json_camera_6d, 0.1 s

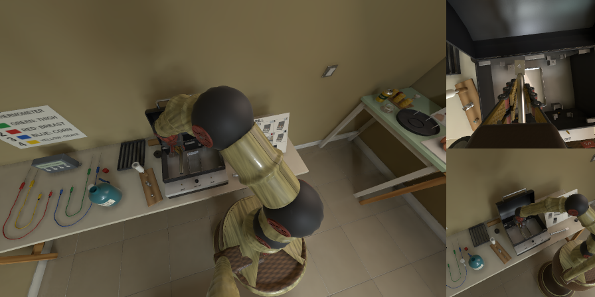R -249 7 864, -3 33 95, 98 -16 8, 17. Base. Camera 952, 0 -53 -85
{"arm": {"position": [-0.249, 0.007, 0.864], "rotation": [-0.175, -0.932, 0.317, 0.984, -0.157, 0.081], "gripper": 0.017}, "base": [0.000, 0.000, 0.000]}

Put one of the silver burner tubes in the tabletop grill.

{"arm": {"position": [-0.280, 0.009, 0.873], "rotation": [-0.240, -0.923, 0.301, 0.970, -0.213, 0.121], "gripper": 0.000}, "base": [0.000, 0.000, 0.000]}
